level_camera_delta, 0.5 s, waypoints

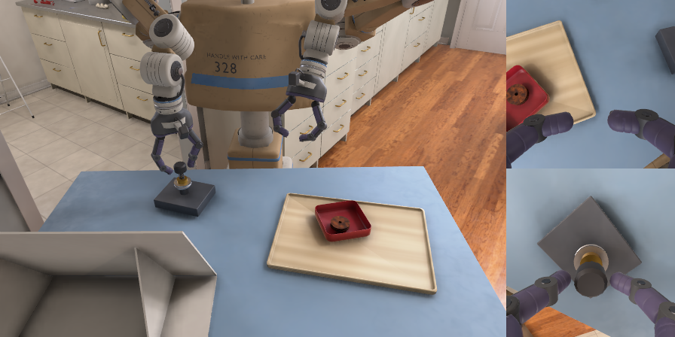R -199 502 762, 0 100 0, -89 0 -46, 36, tips 0 -27 146, 0 26 147. L 69 447 765, -30 83 -47, -84 0 54, 28, tips 0 22 130, 0 -22 130. Base. Camera 609, -3 56 83, 100 5 0

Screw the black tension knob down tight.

R500500500500489500491t500505500i500495500 L500500500500500500501t500500500i500500500 B500500500
